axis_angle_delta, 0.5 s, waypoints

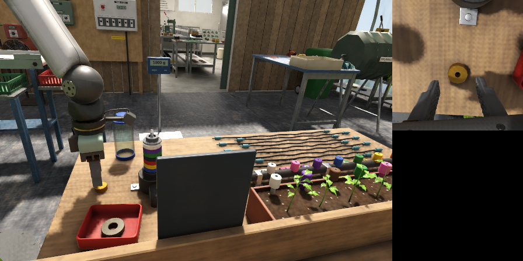R 532 -235 48, 0 0 -100, 15 -99 0, 48. Camera 638 -741 397, 24 87 -42, 97 -24 6

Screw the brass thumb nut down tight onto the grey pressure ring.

position: 0.5 0.0 -3.0; rotation: -0.16 -0.98 -0.13 0.4
